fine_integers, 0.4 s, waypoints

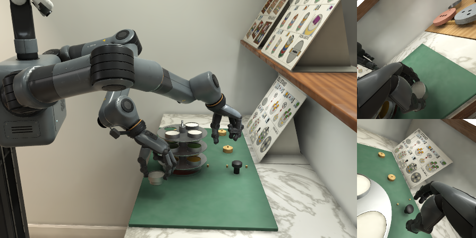R 672 -102 149, -1 0 -100, 92 39 -1, 56, tips 17 11 124, 27 83 124, 6 83 125, -13 40 66. L 428 -205 87, 0 0 -100, -97 26 0, 43, tips 17 -16 123, 26 -76 124, 6 -76 124, -13 -40 60. Base. Camera 344 -1139 561, 15 94 -31, 99 -16 0
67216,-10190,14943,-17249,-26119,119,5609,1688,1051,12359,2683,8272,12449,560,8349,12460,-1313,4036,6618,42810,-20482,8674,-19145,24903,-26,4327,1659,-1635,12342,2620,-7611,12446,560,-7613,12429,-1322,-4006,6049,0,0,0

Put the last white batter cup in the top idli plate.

71855,-10009,8883,-15760,-27128,-16,5626,1702,1018,12360,2638,8294,12448,560,8378,12462,-1332,4005,6595,42386,-14022,16462,-22310,22056,-47,2863,1840,-3666,11962,2524,-6498,12241,560,-6606,12189,-1321,-4057,5845,10,-1,-1
